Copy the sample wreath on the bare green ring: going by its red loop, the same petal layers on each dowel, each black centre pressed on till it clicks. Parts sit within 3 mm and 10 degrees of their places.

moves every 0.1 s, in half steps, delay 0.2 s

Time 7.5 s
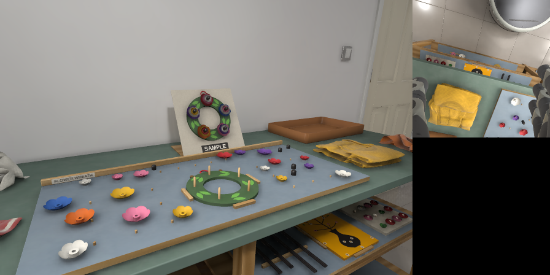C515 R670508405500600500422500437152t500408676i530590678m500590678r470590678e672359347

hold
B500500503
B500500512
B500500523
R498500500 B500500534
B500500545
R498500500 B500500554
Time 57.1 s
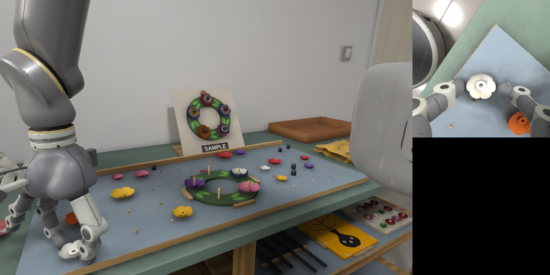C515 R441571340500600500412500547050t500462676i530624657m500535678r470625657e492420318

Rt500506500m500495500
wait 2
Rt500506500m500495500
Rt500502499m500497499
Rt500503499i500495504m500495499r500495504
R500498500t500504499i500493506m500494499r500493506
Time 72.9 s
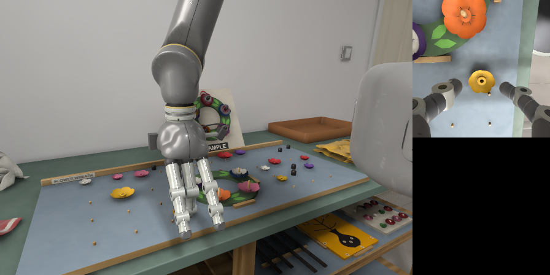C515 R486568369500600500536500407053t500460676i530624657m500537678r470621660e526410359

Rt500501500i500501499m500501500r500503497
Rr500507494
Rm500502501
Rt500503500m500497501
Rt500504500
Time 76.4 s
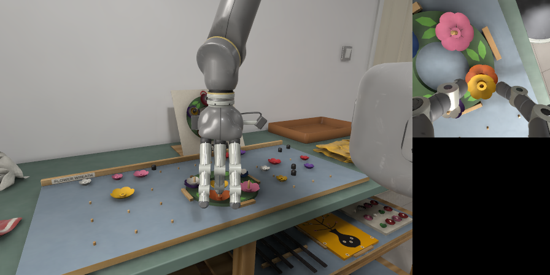C515 R507562385500600500494500400041t500468676i530614666m500532678r470611668e542403362

R500510500
R500516500
R500516500
R500510500
R500504500
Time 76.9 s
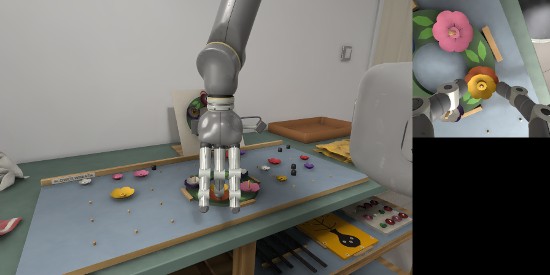C515 R507565385500600500494500400041t500468676i530614666m500532678r470611668e541406364

hold
hold
Rt500502499m500496499r500504497
Rt500501500m500499500r500502499
Rt500499500m500501500r500501500
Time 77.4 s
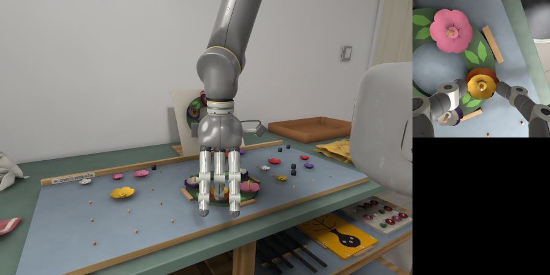C515 R507566385500600500494500400041t500468676i530614666m500532678r470611668e540406364

Rt500498500m500502500
Rt500496500m500503500
Rt500495500m500504500
Rt500490500i500505496m500508500r500507495
Rt500492500i500508494r500510492
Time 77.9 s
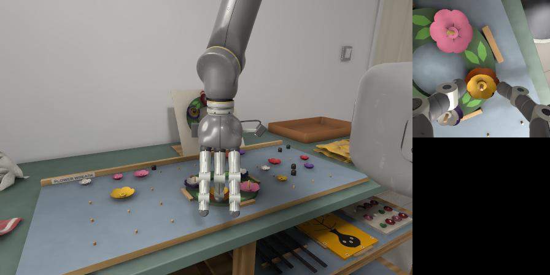C515 R507566385500600500494500400046t500465676i530614666m500534678r470611668e540406364

Ri500509493r500510492
Rr500509492
R500498500i500503497r500505496
R500488500i500502498r500505496
R502476502500502500500i500503497r500505496
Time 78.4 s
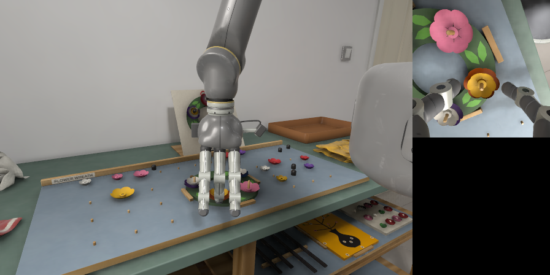C515 R507566385500600500494500400061t500457676i530622659m500541678r470619662e540406364

R503472516500512500500i500505496r500504496
R505474539500524500500
R508482569498536500500i500503497r500502498
R512488589498544500500r500504496
R512494606500548500500
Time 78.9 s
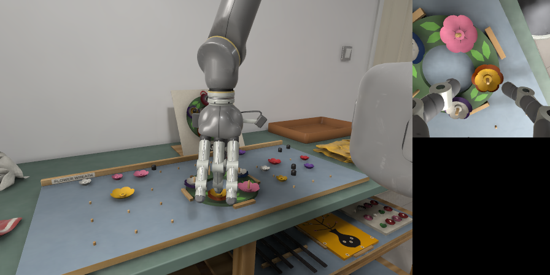C515 R508560391500600500481500402062t500456676i530625657m500542678r470621660e546404364

R514498612500552500500
R516500614500556500500e501534532
R514500616502558500500
R512500614502556500500
R514500612502556500500
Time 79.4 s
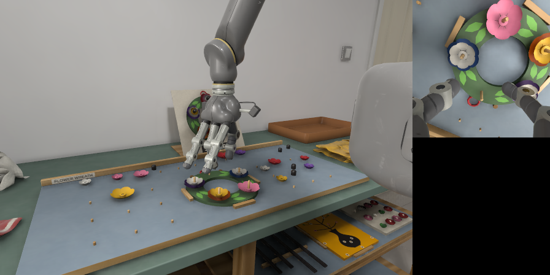C515 R512558421500600499435499424062t500456676i530625656m500542678r470622660e548413373

R516502614502554500500
R514506612502550500500
R511512597502544500500
R509516577502538500500
R506520547502526500500
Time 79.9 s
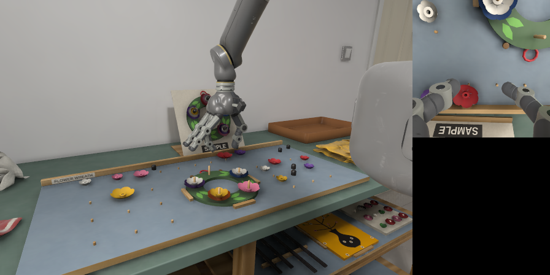C515 R515559453500600499406500467062t500456676i530625656m500542678r470622660e546430384

R502522522502516500500
R499514506
R500504502
hold
R500500498
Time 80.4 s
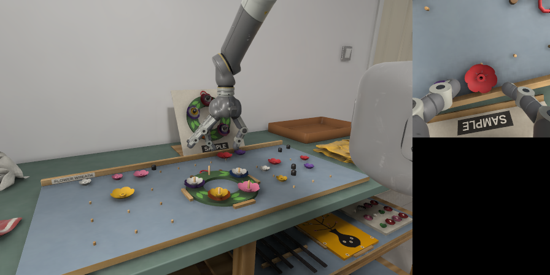C515 R516564462500600499401500485062t500456676i530625656m500542678r470622660e545438387

R502500498
R512500501500502500500
R524500502500504500500
R538504503500506500500
R548508504500506500500
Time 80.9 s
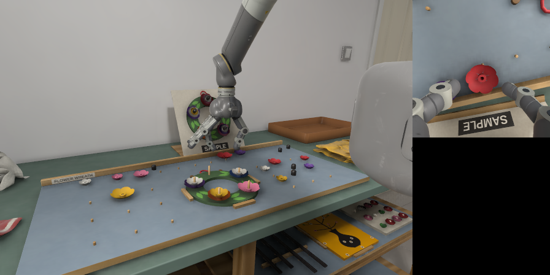C515 R519564462500600500401500486062t500456676i530625656m500542678r470622660e546437387

R536516505500504500500
R518522504500504500500
R506522501
R500516498
R495508493
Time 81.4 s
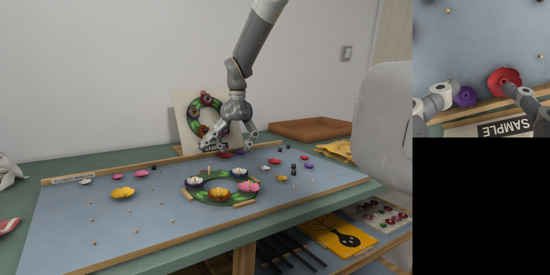C515 R526568463500600500400500491062t500456676i530625656m500542678r470622660e550439388

R491504487m500501500
R488504483
R486504481
R486504481m500503501
R486502483
